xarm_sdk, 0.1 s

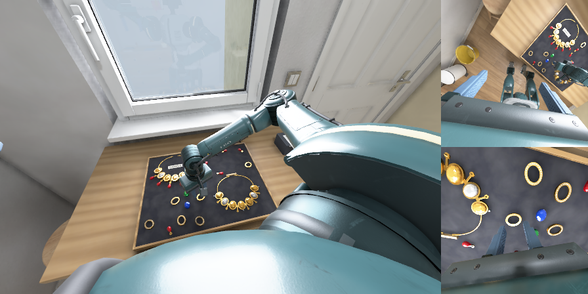R 385 -179 857, 1 0 -100, 2 100 0, 37. L 389 150 1276, 0 0 -100, 0 -100 0, 110. Base. Head -39 44. Camera 93 -52 1403, 56 -46 -69, -63 -77 0
right.set_servo_cartesian([385.3, -179.1, 856.8, -179.9, 0.5, 178.7])
right.set_gripper_position(284)
left.set_servo_cartesian([388.7, 150.4, 1276.3, -180.0, -0.1, 0.1])
left.set_gripper_position(850)
base.move(0.0, 0.0, 0.0)
head.move(-39.4, 43.9)

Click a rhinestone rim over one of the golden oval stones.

right.set_servo_cartesian([386.5, -178.0, 856.0, -179.8, 0.4, 178.9])
left.set_servo_cartesian([388.7, 150.3, 1276.3, -180.0, -0.1, 0.1])
base.move(-0.1, 0.2, 0.0)
head.move(-39.3, 43.9)
